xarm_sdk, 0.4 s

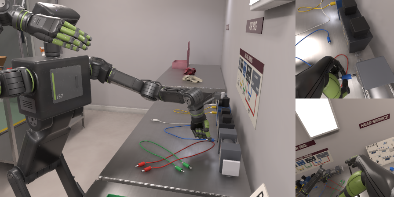R 334 -137 481, 21 80 -56, 98 -18 10, 96, tips 15 -12 123, 21 106 124, 4 106 125, -13 107 122, -28 104 102. L 655 283 41, 52 -24 -82, 39 -79 48, 2, tips 16 -34 107, 19 -57 108, 7 -45 63, -10 -43 55, -22 -42 50. Base. Camera 941 -680 520, -51 81 -28, 85 53 0
right.set_servo_cartesian([334.4, -136.9, 480.7, 169.5, -55.5, 87.9])
right.set_gripper_position(850)
right.move_thumb(15.0, -12.0, 123.1)
right.move_index(21.1, 105.6, 124.2)
right.move_middle(4.0, 106.3, 125.3)
right.move_ring(-12.5, 106.7, 121.6)
right.move_little(-28.1, 104.4, 102.2)
left.set_servo_cartesian([655.0, 282.6, 41.2, 149.8, -18.1, 36.8])
left.set_gripper_position(17)
left.move_thumb(16.3, -33.9, 106.8)
left.move_index(18.8, -56.6, 107.9)
left.move_middle(6.7, -45.1, 62.8)
left.move_ring(-10.4, -42.8, 55.3)
left.move_little(-22.0, -41.8, 50.4)
base.move(0.0, 0.0, 0.0)

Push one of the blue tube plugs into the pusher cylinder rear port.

right.set_servo_cartesian([334.5, -137.0, 480.7, 169.4, -55.4, 88.0])
left.set_servo_cartesian([664.2, 285.7, 40.4, 150.0, -17.9, 37.0])
left.set_gripper_position(0)
left.move_thumb(18.5, -45.1, 101.3)
left.move_index(20.5, -46.7, 102.8)
left.move_middle(6.7, -44.5, 62.5)
left.move_ring(-10.5, -42.8, 55.1)
left.move_little(-21.2, -40.9, 51.0)
base.move(0.1, 0.1, 0.0)
